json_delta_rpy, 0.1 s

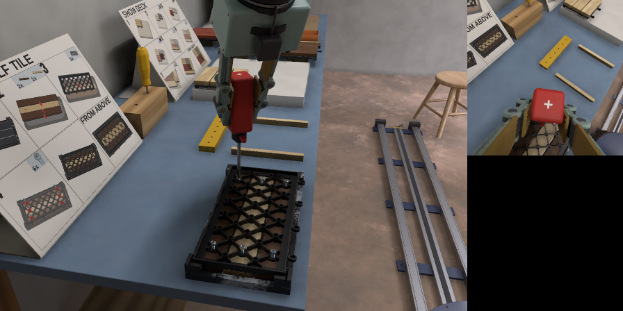R 703 82 146, 22 -37 -90, -86 -50 0, 41. Camera 563 777 452, 18 -85 -50, -98 -21 -1

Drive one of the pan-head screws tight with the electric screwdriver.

{"arm": {"position": {"x": 0.0, "y": 0.4, "z": 0.0}, "grip": 0.18}}
